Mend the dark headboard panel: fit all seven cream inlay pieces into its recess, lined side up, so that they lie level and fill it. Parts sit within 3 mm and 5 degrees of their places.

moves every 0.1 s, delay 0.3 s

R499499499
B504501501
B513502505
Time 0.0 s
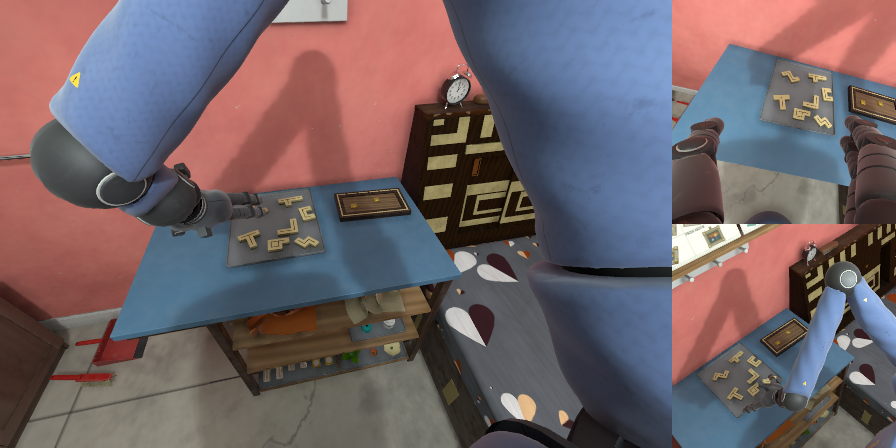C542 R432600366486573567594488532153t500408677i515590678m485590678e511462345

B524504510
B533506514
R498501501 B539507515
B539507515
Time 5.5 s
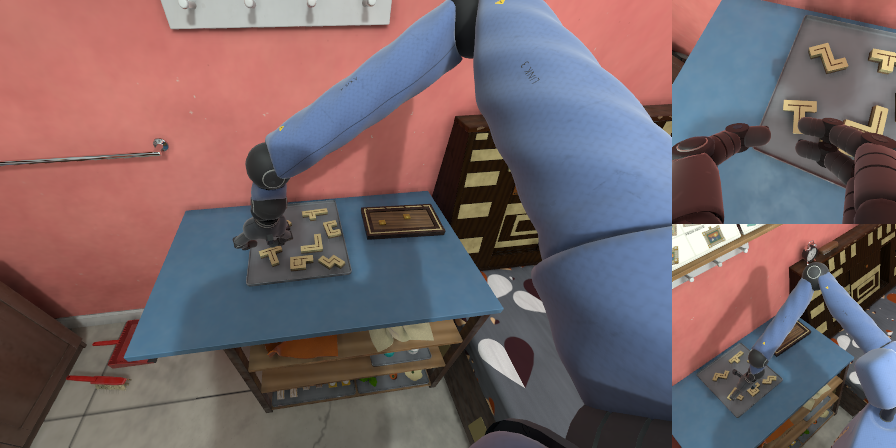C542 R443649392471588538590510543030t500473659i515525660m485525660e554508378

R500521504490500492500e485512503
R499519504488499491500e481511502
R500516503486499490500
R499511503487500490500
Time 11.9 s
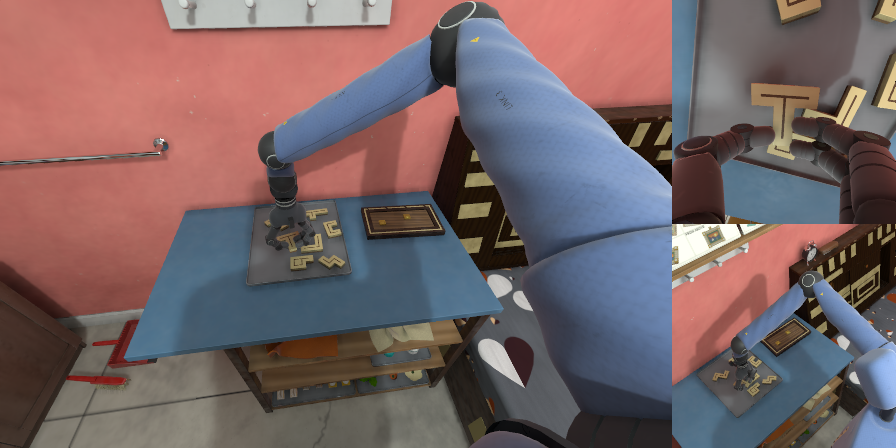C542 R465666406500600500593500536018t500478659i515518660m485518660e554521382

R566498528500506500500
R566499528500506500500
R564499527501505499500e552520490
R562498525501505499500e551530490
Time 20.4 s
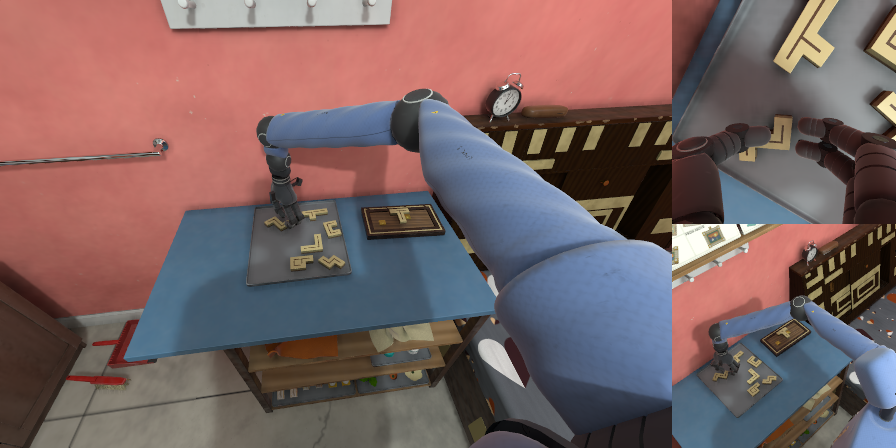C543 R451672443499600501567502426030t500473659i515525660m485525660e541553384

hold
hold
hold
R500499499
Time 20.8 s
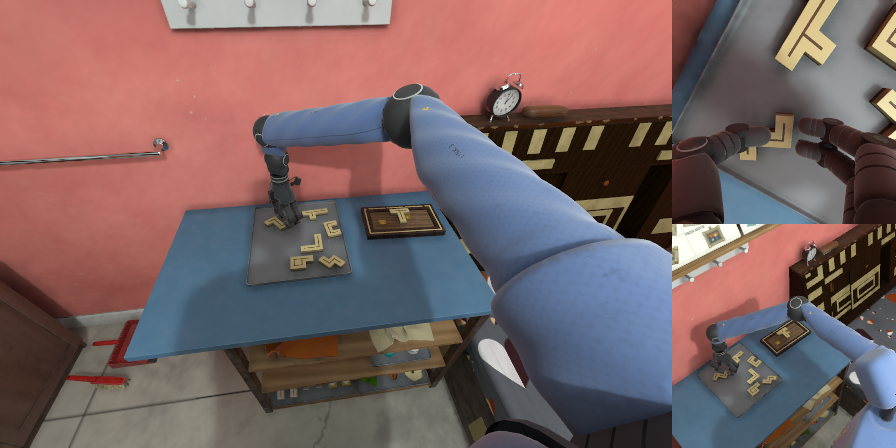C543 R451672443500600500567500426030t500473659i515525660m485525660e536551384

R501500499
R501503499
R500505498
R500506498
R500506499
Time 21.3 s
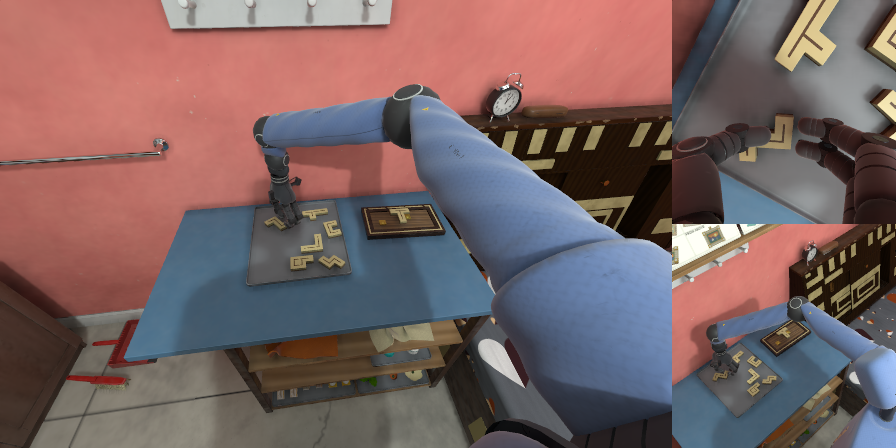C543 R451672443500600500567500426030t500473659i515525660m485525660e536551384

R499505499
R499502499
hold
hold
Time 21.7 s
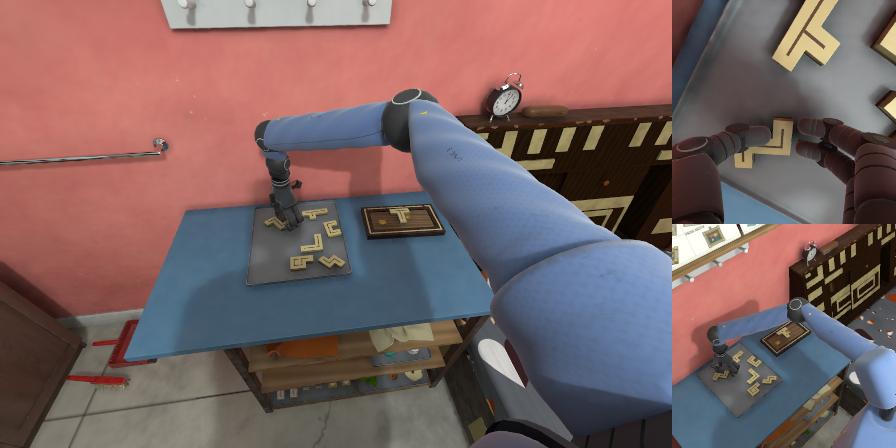C543 R452676443500600500567500426030t500473659i515525660m485525660e536553384

hold
R499499499t500505499i500495500m500495500
hold
Rt500505500m500495500
Rt500503500i500495500m500495500
Rt500502500i500495500m500495500
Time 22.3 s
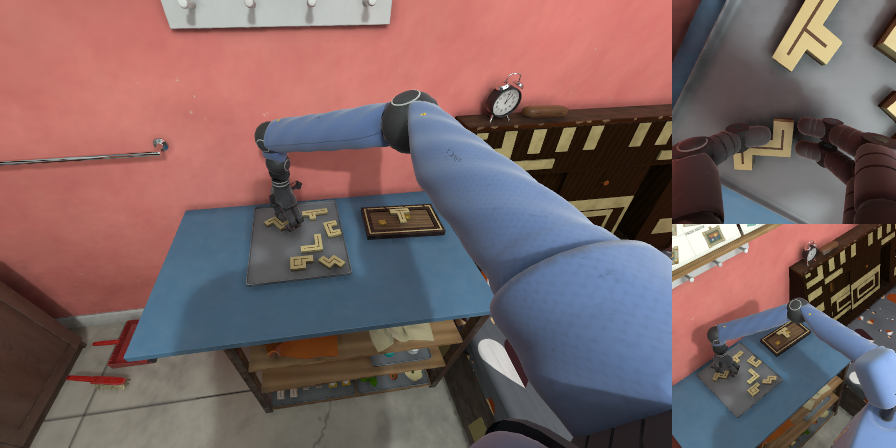C543 R451676443500600500567500426028t500474659i515524660m485524660e536554384

Rt500503500i500495500m500495500
Rt500500499i500500499m500499499
Rt500502498i500499499m500499499
R500499499500501499500t500504497i500498498m500497498
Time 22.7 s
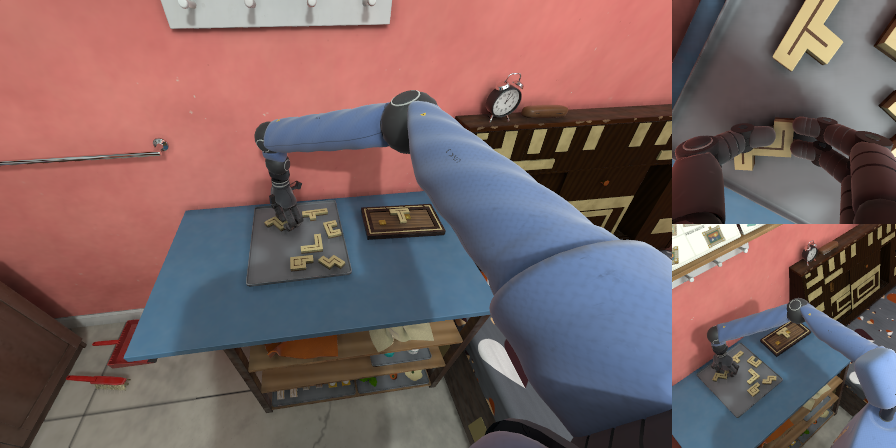C543 R451676443500600500567500426018t500478659i515519660m485519660e536554384

hold
Rt500506497i500496498m500496498
Ri500496499
hold
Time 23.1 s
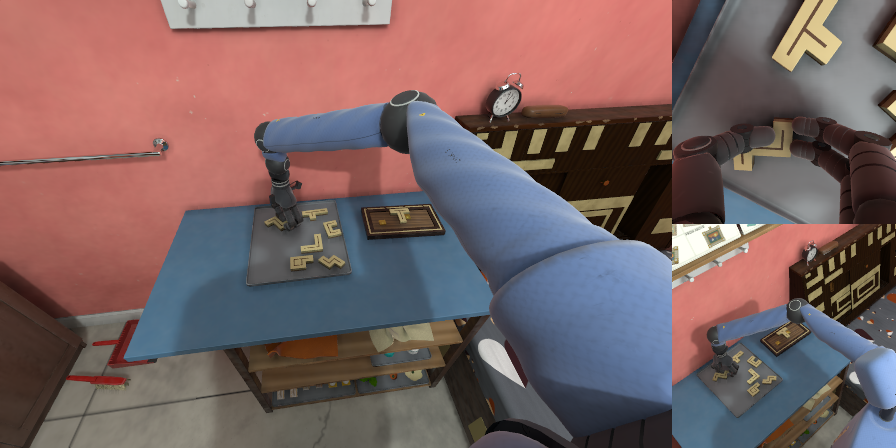C543 R451676443500600500566500425018t500478659i515518660m485518660e535554384

hold
R499494498
R500489498
R504484499
R509481499500501500500
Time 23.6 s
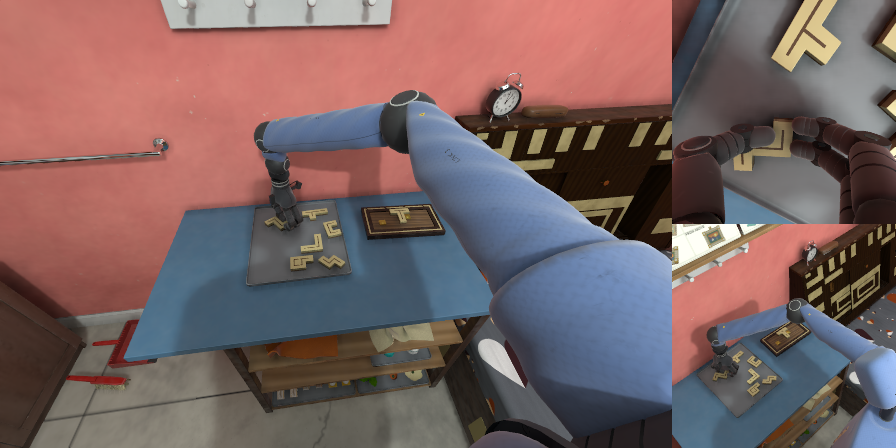C543 R452676443500600500566499425018t500478659i515518660m485518660e535554384

R520483498500504500500
R533487497500506500500e531491502
R544492497500507500500e540484502
R552496497500509500500e545486500
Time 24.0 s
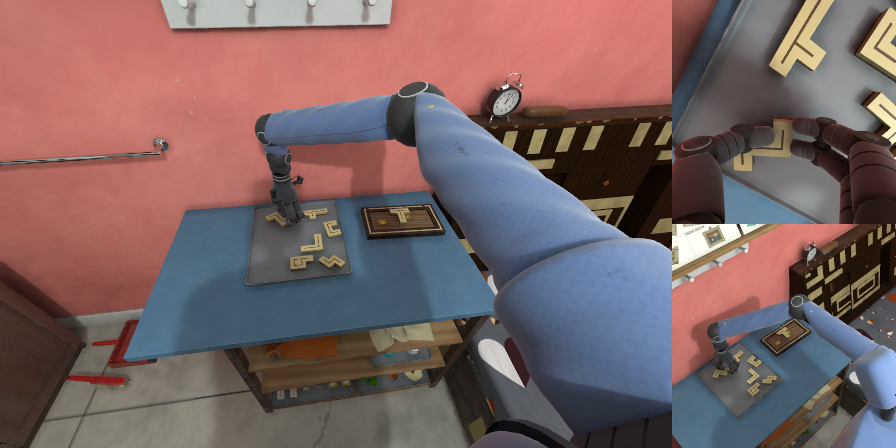C543 R454670443500600500566500425018t500478659i515518660m485518660e538550384

R560499496499510500500e553494498
R564499495499511500500
R567497496499511500500
R569499496499511500500
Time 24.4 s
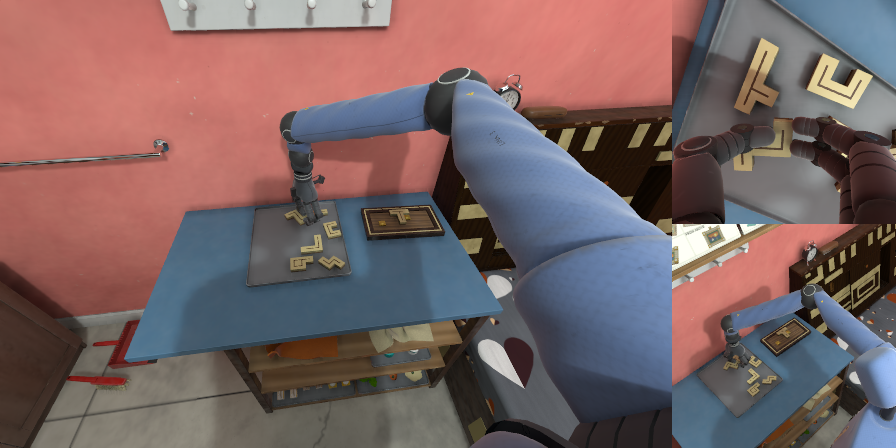C543 R475668442500600501556501417018t500478659i515518660m485518660e556543385

R569498496499512500500
R567498496500512500500e554501485
R564498496500511499500e549499484
R561498496499510499500e544501484
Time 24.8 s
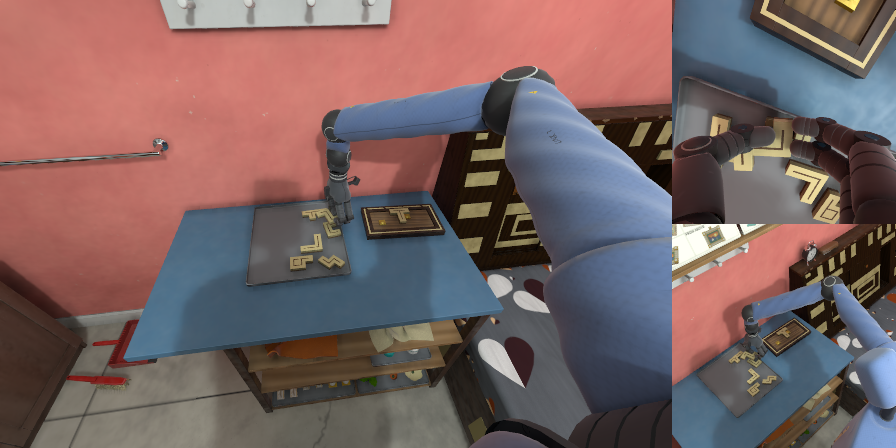C543 R504667440500600500541500409018t500478659i515518660m485518660e583543381

R556498497499509500500e540502484
R552499497500509500500
R546498497500508499500
R541498497500507499500
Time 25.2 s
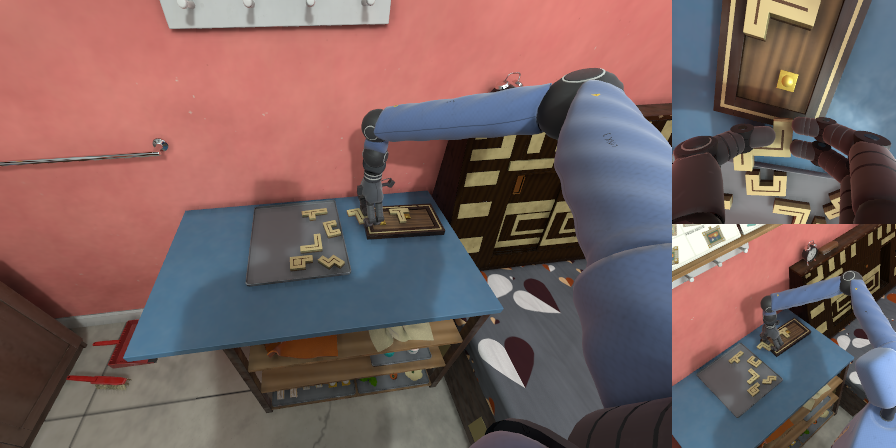C543 R531667439500600500526500403018t500478659i515518660m485518660e606542374

R534498498500506499500
R528499498500505499500
R522499498500504500500
R517500498500503500500
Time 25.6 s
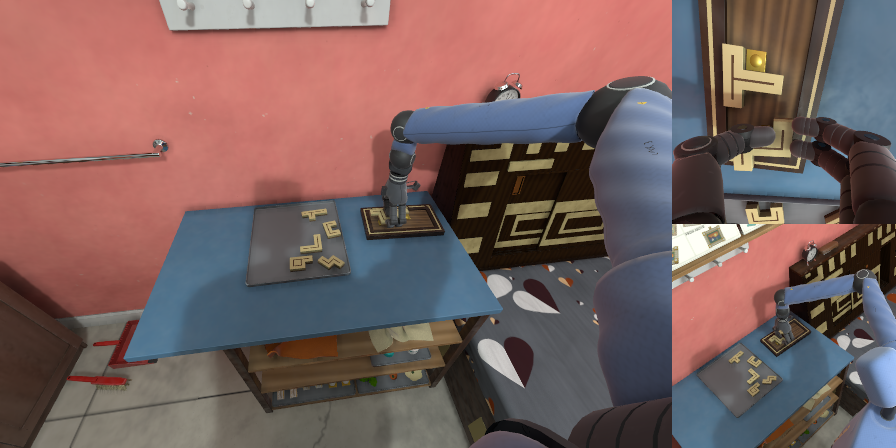C543 R551668438500600500514500401018t500478659i515518660m485518660e621543367

R512500498e506500496
R508499498500501499500
R504498499
R502498499500501500500
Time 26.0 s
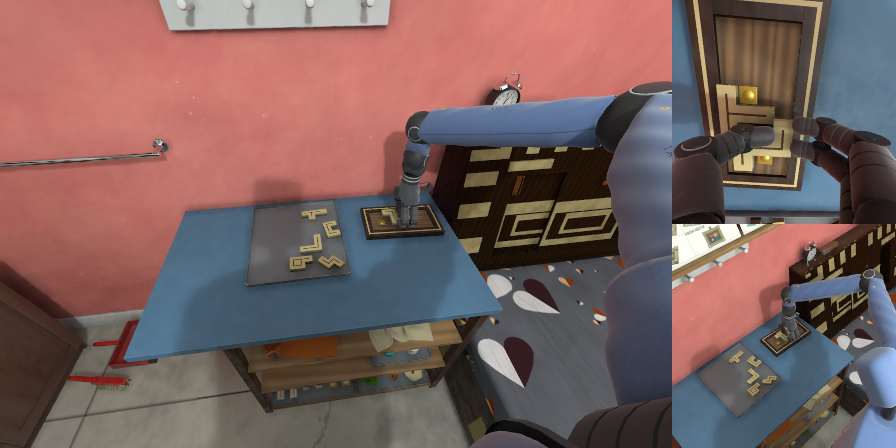C543 R560668438500600500509500400018t500478659i515518660m485518660e628544363

hold
hold
hold
hold
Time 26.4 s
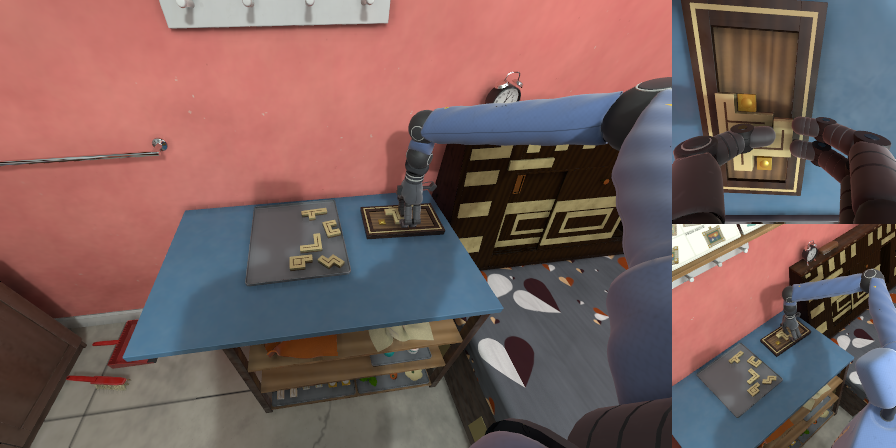C543 R562668438500600500508500400018t500478659i515518660m485518660e629542362

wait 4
R499499500500500499500
hold
R498500500
R499501499
R499502499
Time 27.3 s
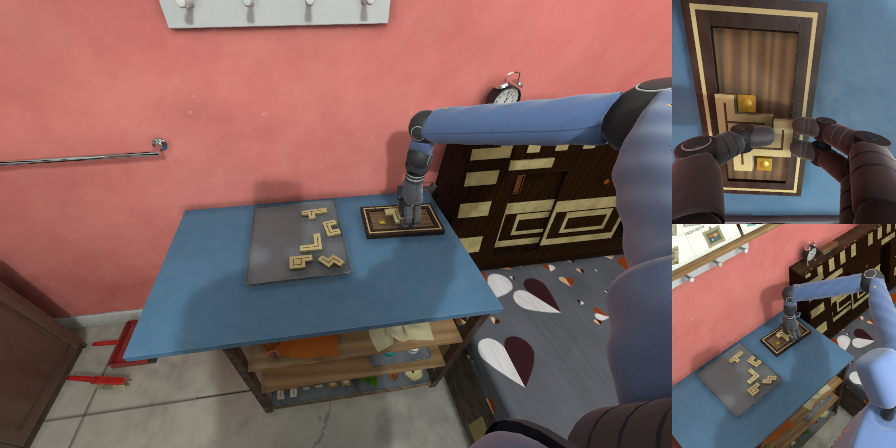C543 R562668438501600500508500400018t500478659i515518660m485518660e629542362

R499502499
R499503499
R499503499
R500503499
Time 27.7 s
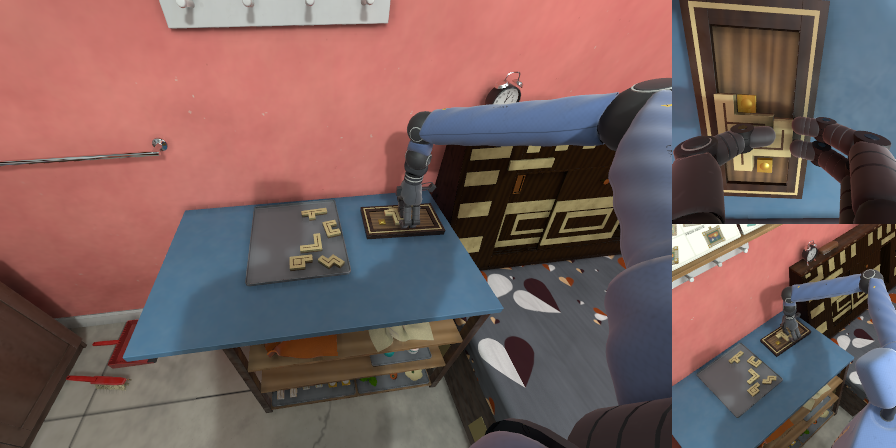C543 R562669438501600500508500400018t500478659i515518660m485518660e628543363

R500502498
R499501498
R499500499
hold
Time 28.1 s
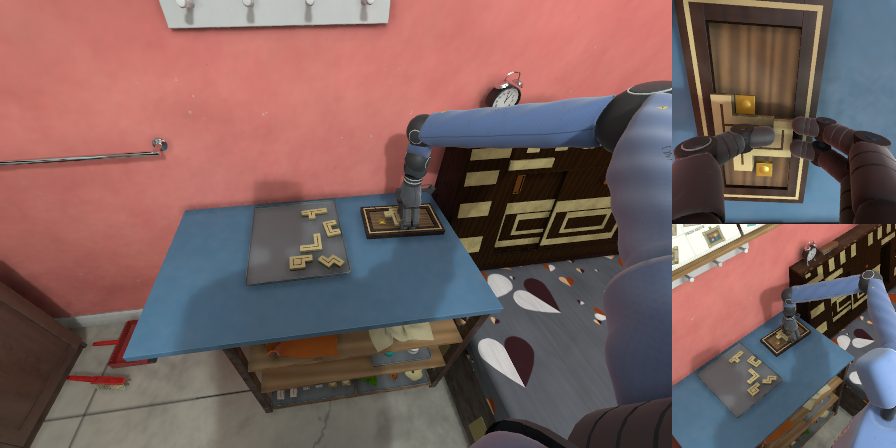C543 R562671438501600500508500400018t500478659i515518660m485518660e628544363

hold
hold
hold
hold
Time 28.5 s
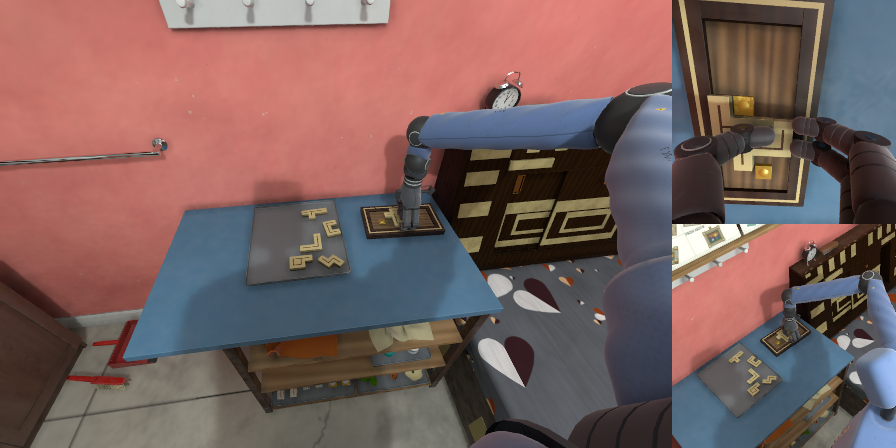C543 R562672438501600500508500400018t500478659i515518660m485518660e628545363

R499497498
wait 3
Rt500503499i500498499m500498499
Rt500500499i500499500m500499500
Rt500498500i500502500m500502500
Rt500497500i500503500m500503500
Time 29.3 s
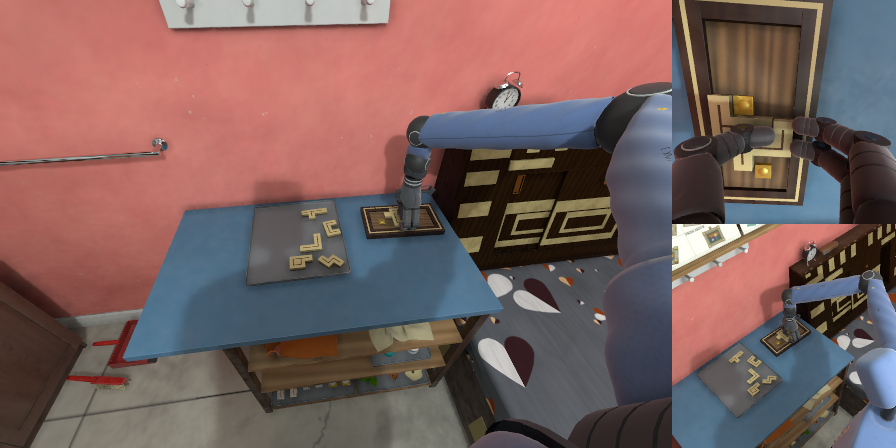C543 R562672438501600500508500400018t500478659i515518660m485518660e628544363

Rt500496500i500506500m500506500
Ri500506500m500506500
Rt500498500i500504500m500504500
hold
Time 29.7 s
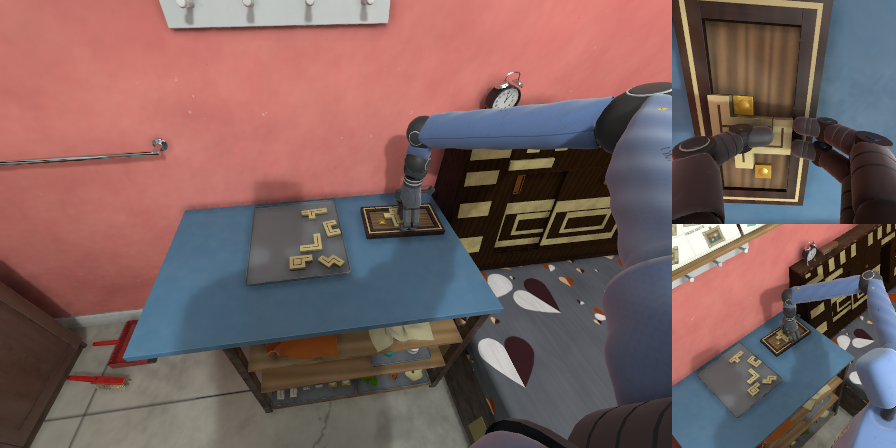C543 R562672438501600500508500400022t500476659i515520660m485520660e628544363

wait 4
R499493499
R499486499
R497480499501503499500
R494477499503507500500
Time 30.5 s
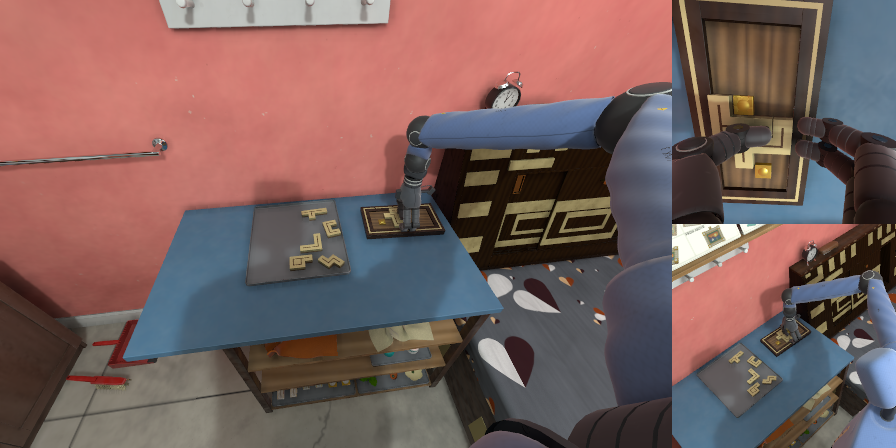C543 R562672438501600500508500400029t500474659i515525660m485525660e628544363

R486479499507515501500
R480483499511524502500e508500495
R474491499514531504500e508503495
R470496500516536507500
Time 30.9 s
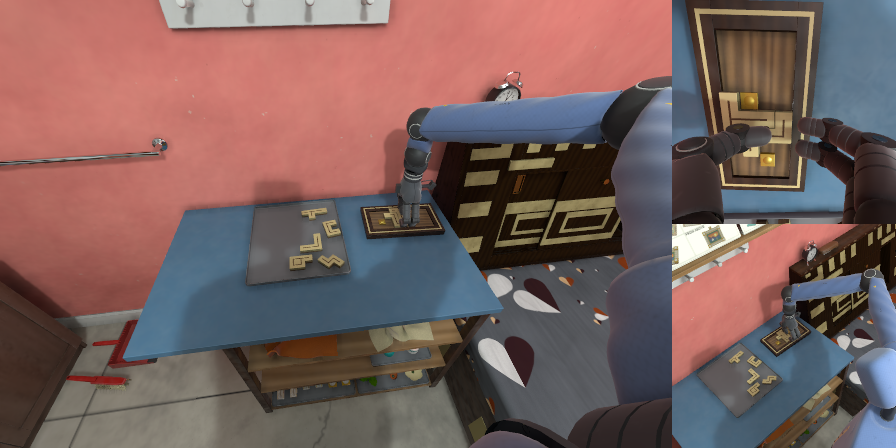C543 R561665438501600502503502400029t500474659i515525660m485525660e629542362

R468500499515538511500
R467499500514539514500
R466500500513539517500e500517502
R465500500511539520500e499517502
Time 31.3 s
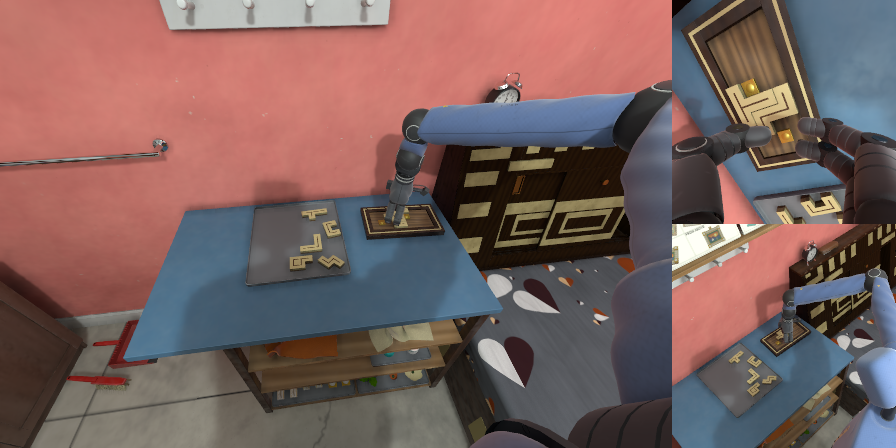C542 R550661439501598522459520411029t500474659i515525660m485525660e632543360

R464499500509539522500e496519503
R464499501505540523500e491520507
R463499501502540524500e486520509
R462499502499540525500e483520510
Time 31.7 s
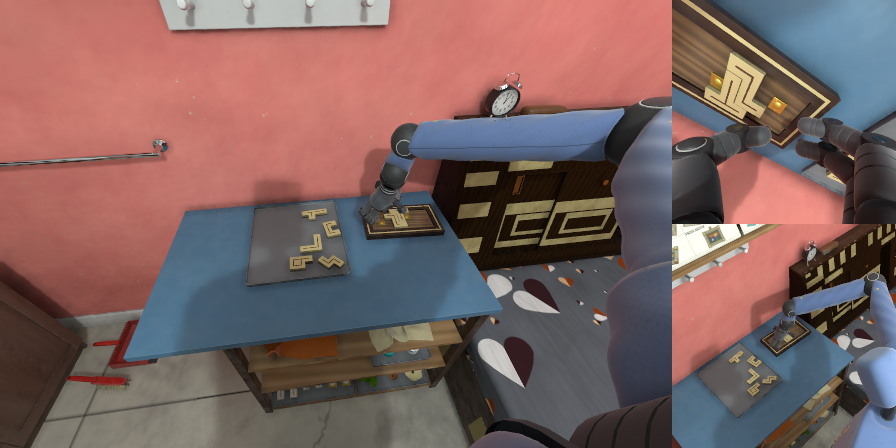C542 R536661440496591541413517454029t500474659i515525660m485525660e632550361

R462499502497540525500e481519511
R465501502494538523500e476516512
R467503502492535520500
R470506502488532516500
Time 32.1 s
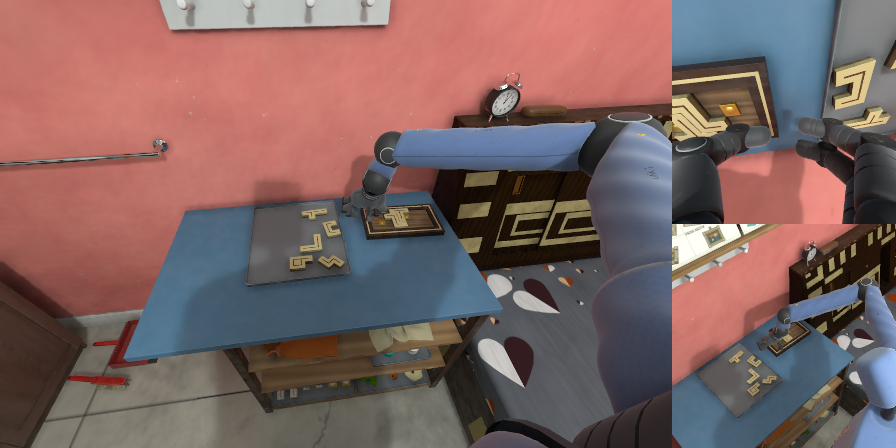C543 R520661442492587548402484513029t500474659i515525660m485525660e625558365

R473510502485528511500
R477512503482525507500
R480511503481522503500e454500518
R484510502482517500500e452487518
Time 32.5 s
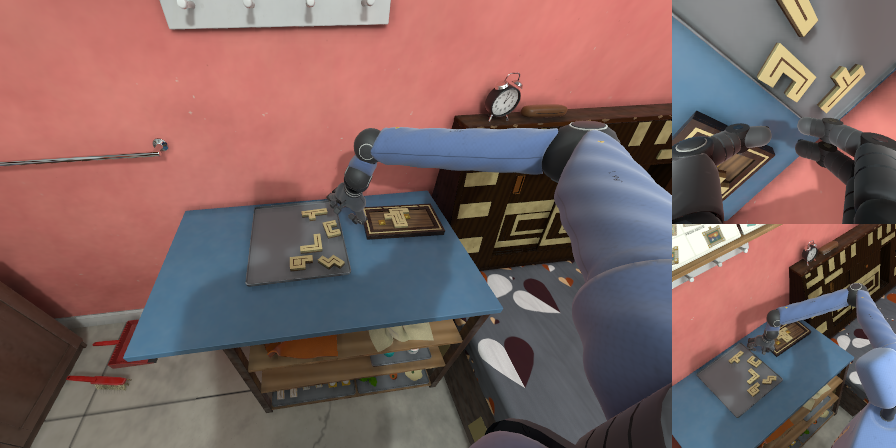C543 R506663443490590542431463563029t500474659i515525660m485525660e614564371

R487507502483514498500e451478517
R491505501485510497500e454478514
R493502501488507497500e459484511
R496500501492504498500e472490506
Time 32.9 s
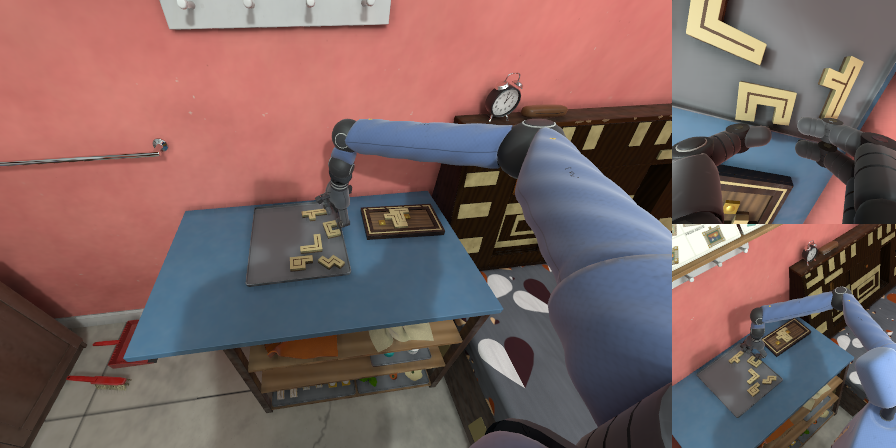C543 R498670444495598519459481589029t500474659i515525660m485525660e595564378

R498501499496502499500e483494504
Re491494503
hold
Re496498501
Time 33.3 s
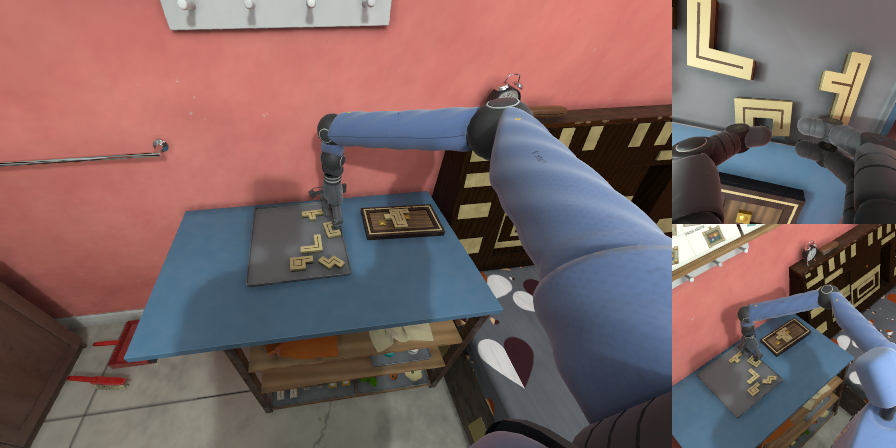C543 R495672444499600501470499595029t500474659i515525660m485525660e580556382

hold
hold
hold
hold
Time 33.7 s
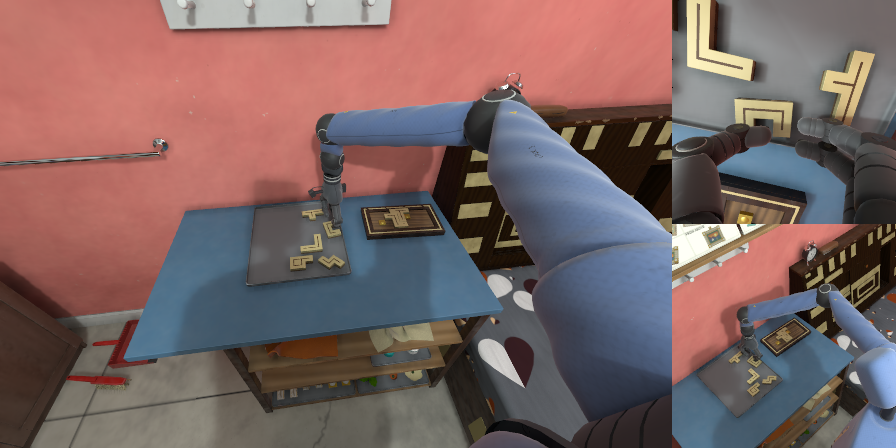C543 R495672444500600500470500595029t500474659i515525660m485525660e578553383

R500500498e496495501
R500502498e495493502
R499504498e494496501
R500506498
R500506499
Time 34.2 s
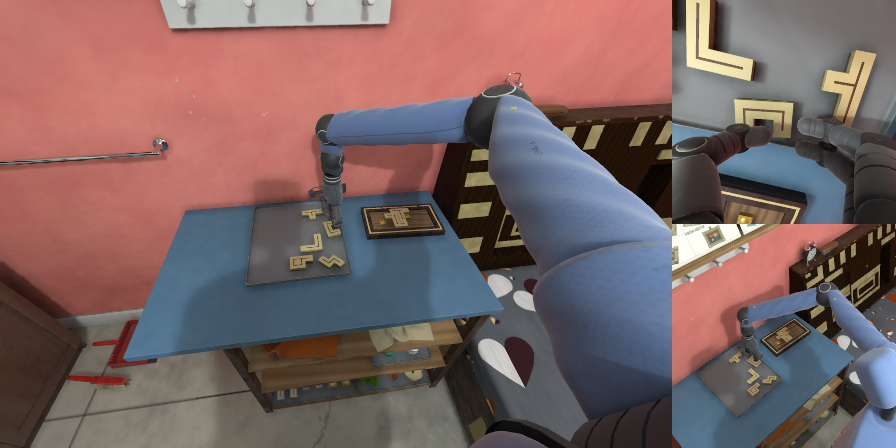C543 R495672444500600500470500595029t500474659i515525660m485525660e578551383

R500503500
R500502499
hold
hold
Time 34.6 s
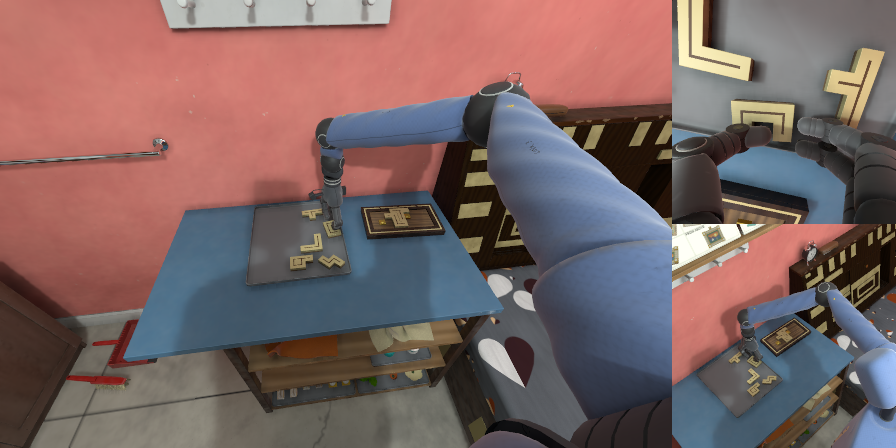C543 R495675444500600500470500595029t500474659i515525660m485525660e577550383

R499499498
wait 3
Rt500507500i500495500m500495500
hold
Ri500495500m500495500
Rt500503500i500495500m500495500
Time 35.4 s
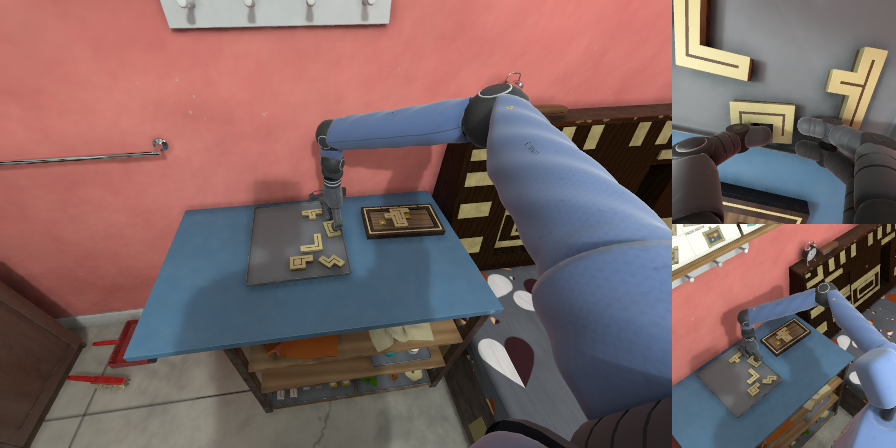C543 R495676444500600500470500595029t500474659i515525660m485525660e577550383

Rt500502500i500495500m500495500
Rt500499499i500499499m500499499
Rt500501498i500498498m500498498
Rt500503496i500497497m500497497
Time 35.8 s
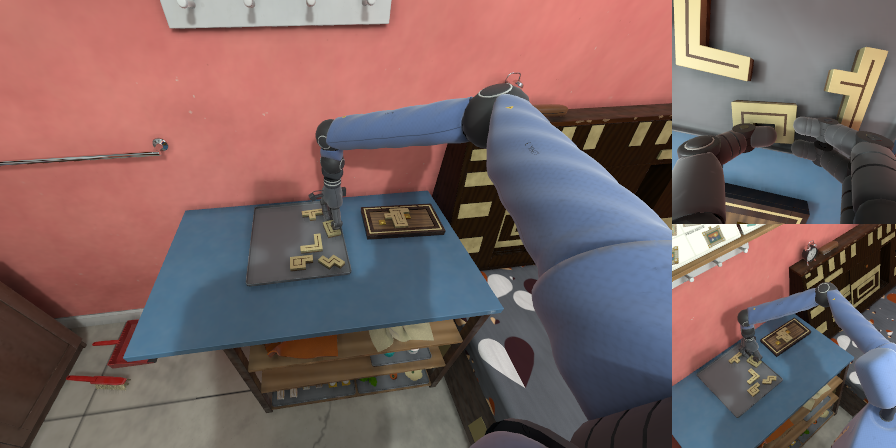C543 R495676444500600500470500595018t500480659i515520661m485520661e577550383

Rt500504497
Rt500505498i500496499m500496499
hold
hold
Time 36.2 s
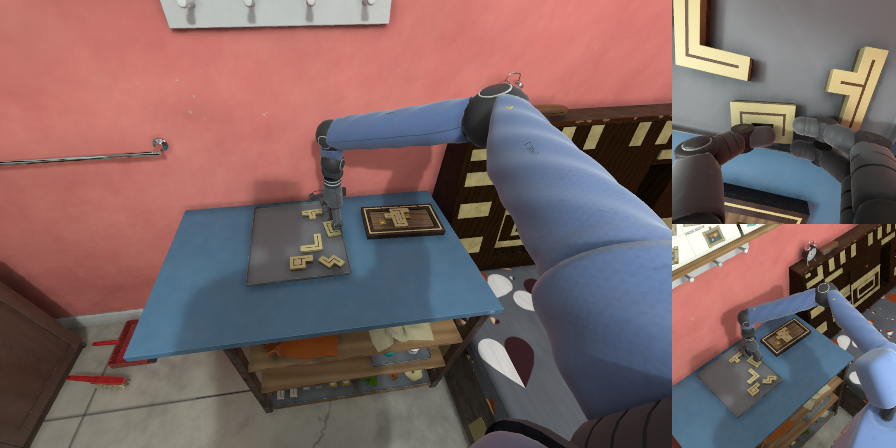C543 R495676444500600500470500595018t500479658i515519660m485519660e577551383

hold
R500494499
R500489499
R504483499500496500500
R510481499500490500500
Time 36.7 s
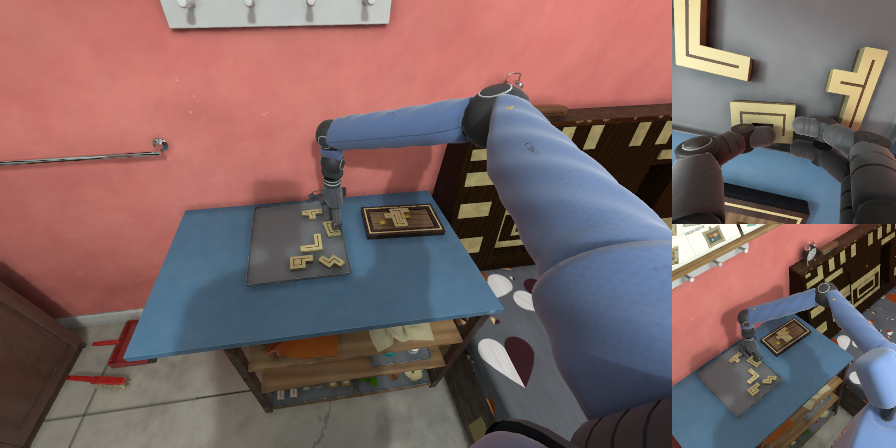C543 R495676444500600500470500595018t500479659i515519660m485519660e577550383

R522482499501479500500e516482496
R533487497501468500500
R541491498500461500500
R545496497500457500500
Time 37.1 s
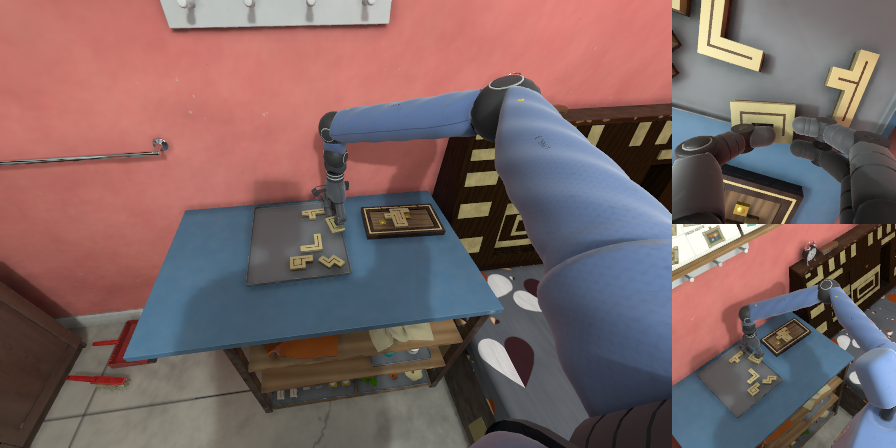C543 R499669444500600500460500592018t500479659i515519660m485519660e580547382

R544499497500457499500e526485491
R542499498500460499500e521486492
R536498498500465500500e520489492
R531499498500470500500e516491493
